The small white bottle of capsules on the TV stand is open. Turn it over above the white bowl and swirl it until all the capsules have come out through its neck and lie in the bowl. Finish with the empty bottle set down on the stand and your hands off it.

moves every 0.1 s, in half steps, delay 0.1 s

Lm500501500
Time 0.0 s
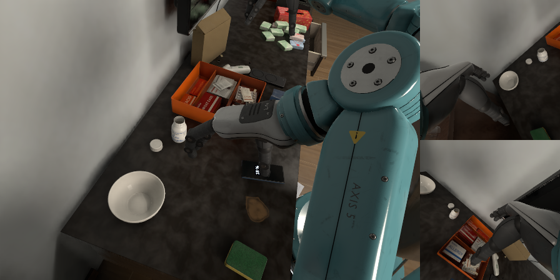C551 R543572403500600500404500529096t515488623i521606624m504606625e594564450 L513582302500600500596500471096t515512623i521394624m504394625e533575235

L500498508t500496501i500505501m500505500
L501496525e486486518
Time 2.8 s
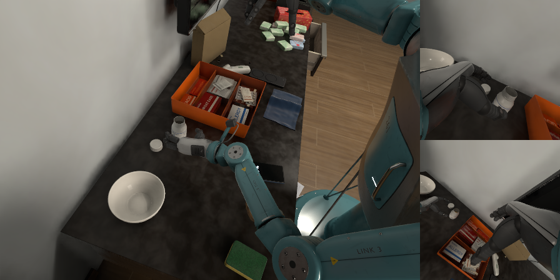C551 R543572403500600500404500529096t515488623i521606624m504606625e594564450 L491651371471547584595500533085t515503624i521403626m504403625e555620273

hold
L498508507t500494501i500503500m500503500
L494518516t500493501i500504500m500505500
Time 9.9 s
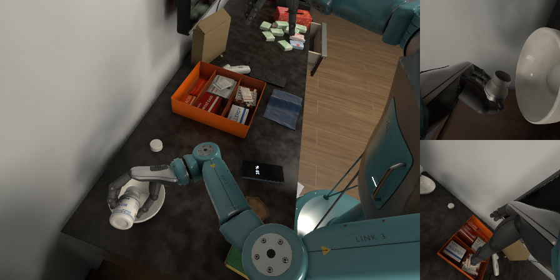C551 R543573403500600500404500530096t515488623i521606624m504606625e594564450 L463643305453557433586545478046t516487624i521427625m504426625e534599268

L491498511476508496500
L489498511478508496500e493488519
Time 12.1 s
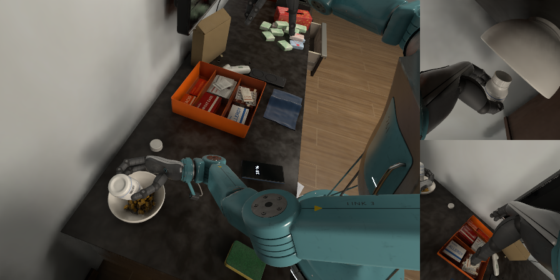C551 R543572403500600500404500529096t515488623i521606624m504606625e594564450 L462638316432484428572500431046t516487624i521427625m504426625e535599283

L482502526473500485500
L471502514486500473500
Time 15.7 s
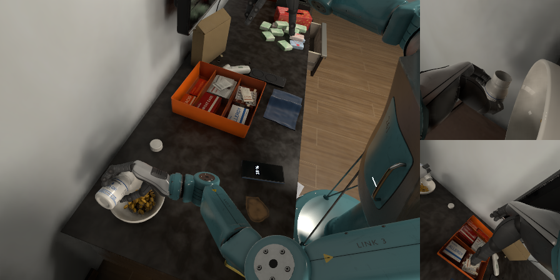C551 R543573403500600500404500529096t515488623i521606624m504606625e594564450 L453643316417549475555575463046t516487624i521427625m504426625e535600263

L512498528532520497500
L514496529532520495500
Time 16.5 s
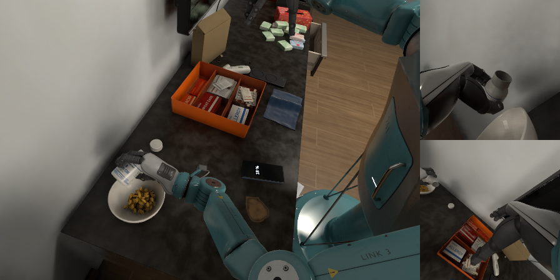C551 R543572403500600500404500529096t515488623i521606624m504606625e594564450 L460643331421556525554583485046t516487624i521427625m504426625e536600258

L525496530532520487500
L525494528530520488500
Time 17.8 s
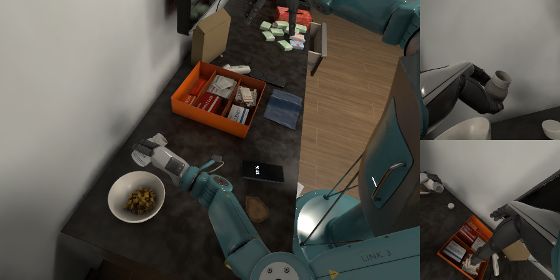C551 R543573403500600500404500530096t515488623i521606624m504606625e594564450 L469641345437552557565576503046t516487624i521427625m504426625e537601258

L531502572522496469500e505514548
L529504567522496469500e505510546
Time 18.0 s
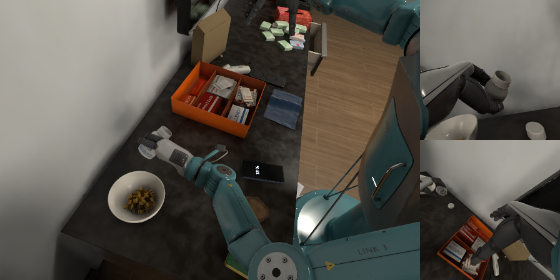C551 R543572403500600500404500529096t515488623i521606624m504606625e594564450 L472641353442554561573568508046t516487624i521427625m504426625e537603263

L527506561522496469500e508510543
L526510555522496469500e510512543
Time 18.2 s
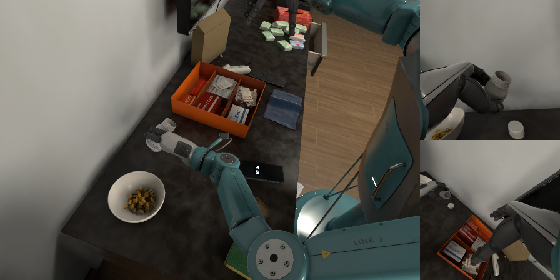C551 R543573403500600500404500529096t515488623i521606624m504606625e594564450 L476641360447555564580559515046t516487624i521427625m504426625e537604268

L523512552522496469500
L520514548522496469500
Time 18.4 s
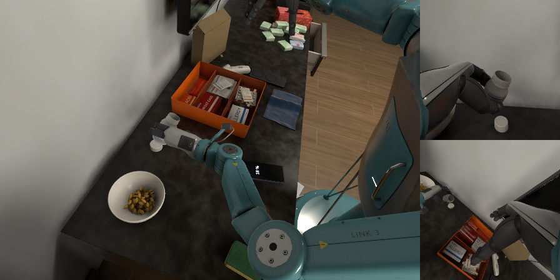C551 R543572403500600500404500529096t515488623i521606624m504606625e594564450 L479642366453556568585548521046t516487624i521427625m504426625e539605272

L519518547522496469500
L518524543522496469500
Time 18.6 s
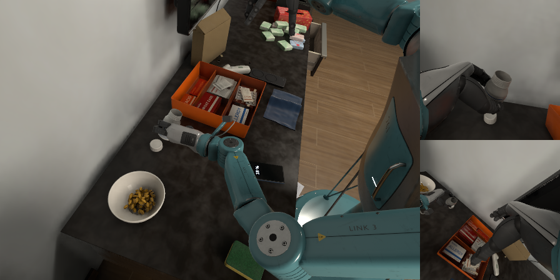C551 R543573403500600500404500530096t515488623i521606624m504606625e594564450 L481644372458555572590536525046t516487624i521427625m504426625e540607276

L515532537523496471500
L513540534521496471500
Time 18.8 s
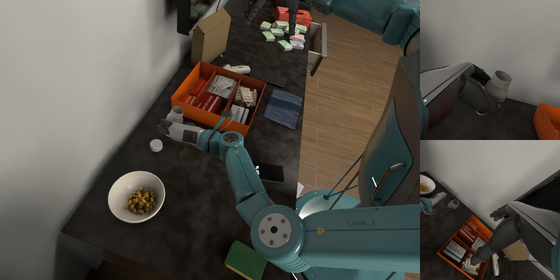C551 R543572403500600500404500530096t515488623i521606624m504606625e594564450 L483646376463553576593523529046t516487624i521427625m504426625e542608280

L512550528518498476500e535524536
L508558523514498482500e540524539
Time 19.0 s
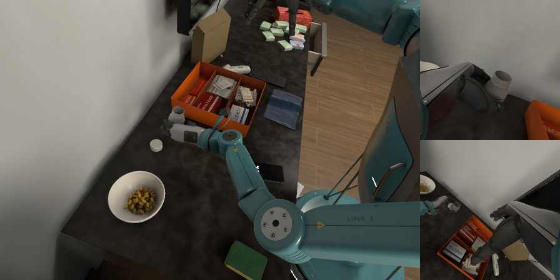C551 R543572403500600500404500530096t515488623i521606624m504606625e594564450 L484650380467550580594511532046t516487624i521427625m504426625e544610284

L508558512507498490500
L504548505
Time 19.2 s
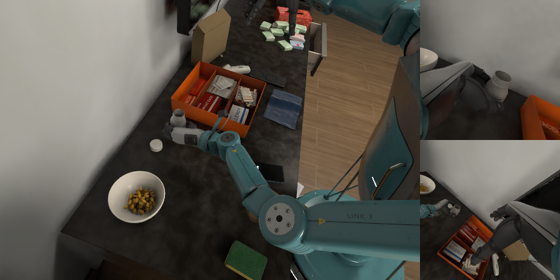C551 R543572403500600500404500530096t515488623i521606624m504606625e594564450 L485656383470548583594502533046t516487624i521427625m504426625e549612288

L502534501
L500522500
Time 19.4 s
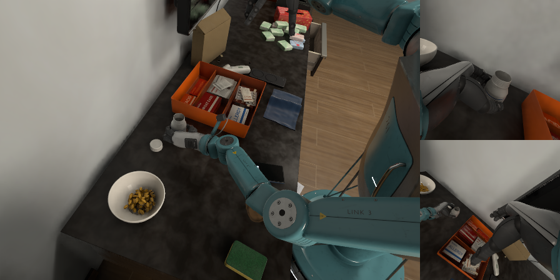C551 R543573403500600500404500530096t515488623i521606624m504606625e594564450 L486661384470547583594500533046t516487624i521427625m504426625e551613292

hold
hold
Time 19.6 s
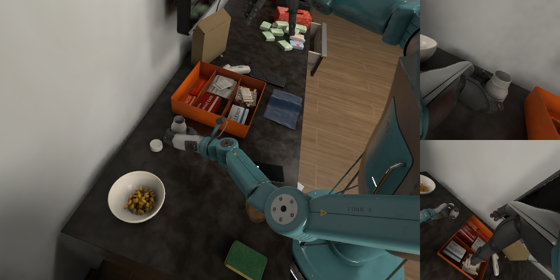C551 R543572403500600500404500529096t515488623i521606624m504606625e594564450 L486664384470547583594501533046t516487624i521427625m504426625e552614294

hold
Lt500492499i500505499m500503499
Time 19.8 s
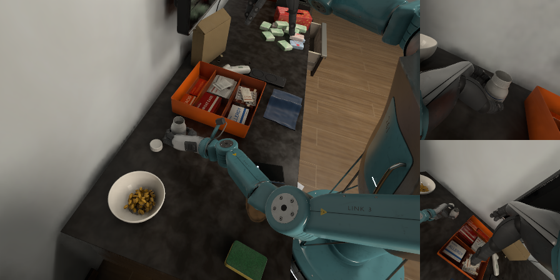C551 R543572403500600500404500529096t515488623i521606624m504606625e594564450 L486664384470547583594501534046t516487624i521427625m504426625e552614294

Lt501500500i500501500m500501500
Lt500501500i500499500m500499500
Lt500501500i500498500m500498500
Lt500501500i500497500m500497500
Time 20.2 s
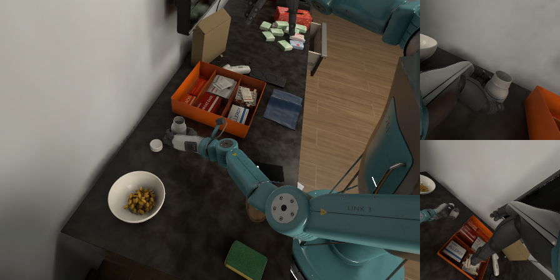C551 R543573403500600500404500529096t515488623i521606624m504606625e594564450 L486664384470547583594501534048t516489624i521426625m504426625e552614294

Lt500502500i500497500m500497500
Lt500507500i500489500m500490500
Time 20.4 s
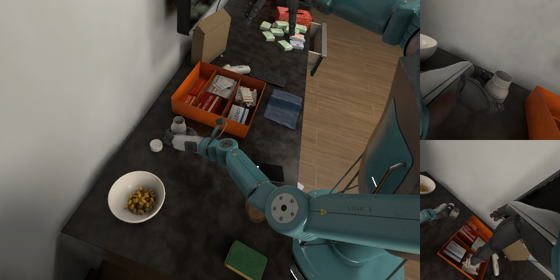C551 R543572403500600500404500530096t515488623i521606624m504606625e594564450 L486664384470547583594501533050t516490624i522425625m504424625e552614294

Lt499511500i500485500m500486500
Lt499507500
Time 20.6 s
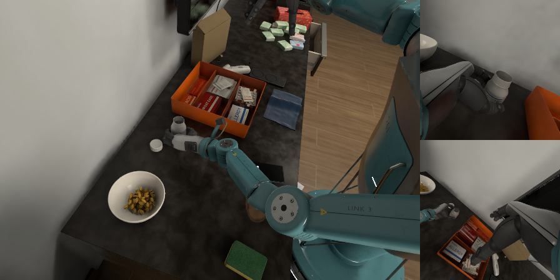C551 R543572403500600500404500530096t515488623i521606624m504606625e594564450 L486664384470547583594501534056t516492624i522421625m504421625e552614294

Lt499502500
Lt500499500
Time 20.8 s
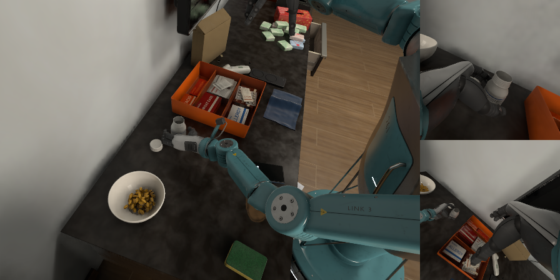C551 R543572403500600500404500530096t515488623i521606624m504606625e594564450 L486664384470547583594501533073t515499624i522411625m504411625e552614294

Lm500499500
L501496498
L504486491
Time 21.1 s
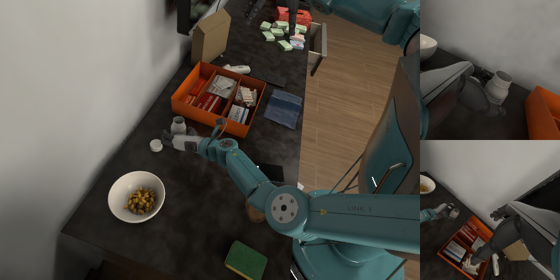C551 R543572403500600500404500530096t515488623i521606624m504606625e594564450 L486664384470547583594501534074t515498624i522409625m504409625e552614294

L507470479e495514454
L509450466e494514433
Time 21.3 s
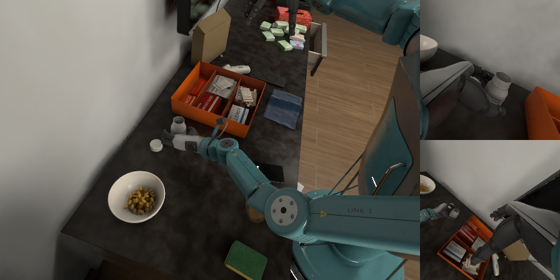C551 R543573403500600500404500529096t515488623i521606624m504606625e594564450 L486663383470547583594501533074t515498624i522409625m504409625e552614292

L512434461e485506425
L512422461
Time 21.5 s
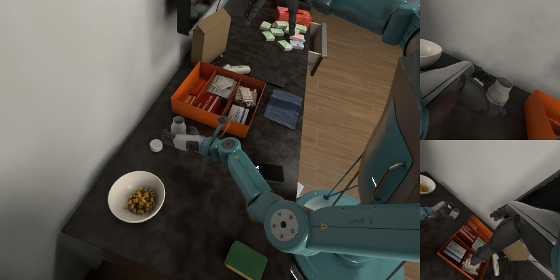C551 R543573403500600500404500529096t515488623i521606624m504606625e594564450 L487658380470547583594500534074t515498624i522409625m504409625e551616285

L512422468
L510422470
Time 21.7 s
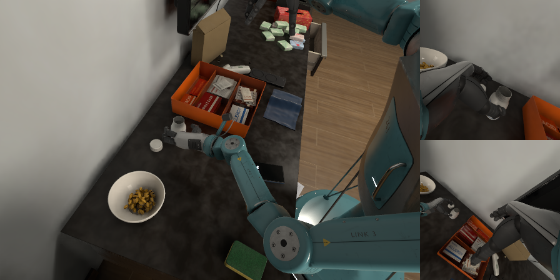C551 R543573403500600500404500529096t515488623i521606624m504606625e594564450 L489650376470547583594501534074t515498624i522409625m504409625e549616277

L508434477e479484462
L504454486
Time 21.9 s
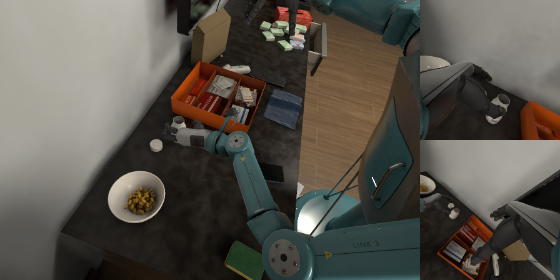C551 R543572403500600500404500529096t515488623i521606624m504606625e594564450 L490642372470547583594501534074t515498624i522409625m504409625e548615272

L502474493
hold
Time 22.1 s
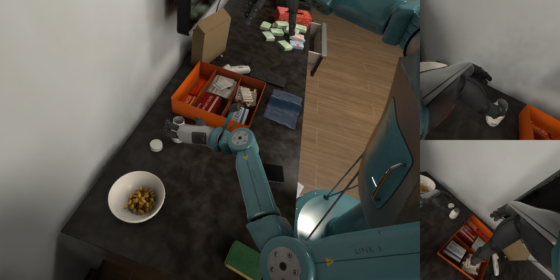C551 R543573403500600500404500529096t515488623i521606624m504606625e594564450 L491637371470547583594501534074t515498624i522409625m504409625e546613269

hold
hold
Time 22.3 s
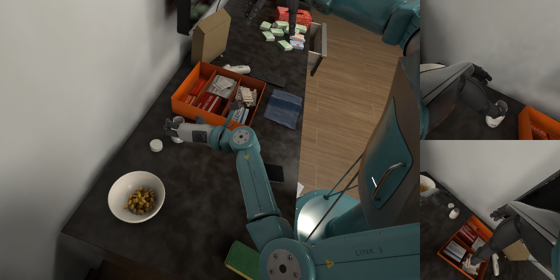C551 R543572403500600500404500529096t515488623i521606624m504606625e594564450 L491635370470547583594501534074t515498624i522409625m504409625e545613269

hold
hold
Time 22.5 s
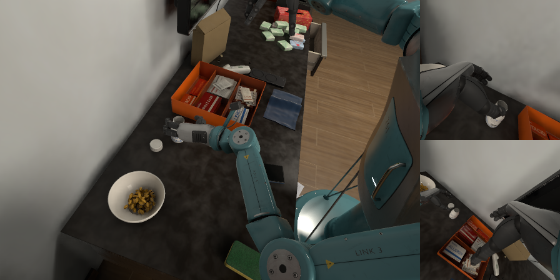C551 R543573403500600500404500529096t515488623i521606624m504606625e594564450 L491635370470547583594501534074t515498624i522409625m504409625e545613269

hold
hold
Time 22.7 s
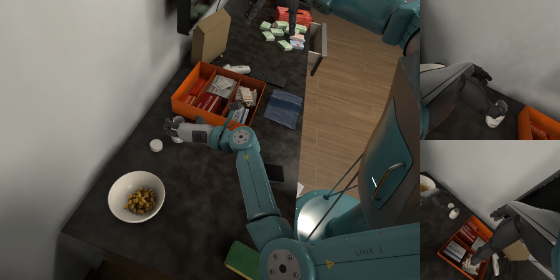C551 R543572403500600500404500529096t515488623i521606624m504606625e594564450 L491635370470547583594501534074t515498624i522409625m504409625e545613269

hold
hold
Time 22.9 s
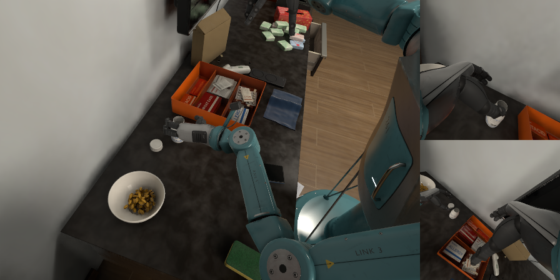C551 R543572403500600500404500529096t515488623i521606624m504606625e594564450 L491635370470547583594501534074t515498624i522409625m504409625e545613269

hold
hold
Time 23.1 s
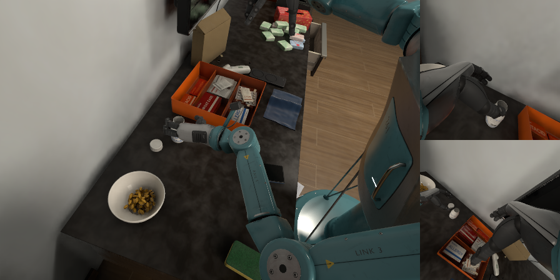C551 R543572403500600500404500529096t515488623i521606624m504606625e594564450 L491635370470547583594501534074t515498624i522409625m504409625e545613269

done
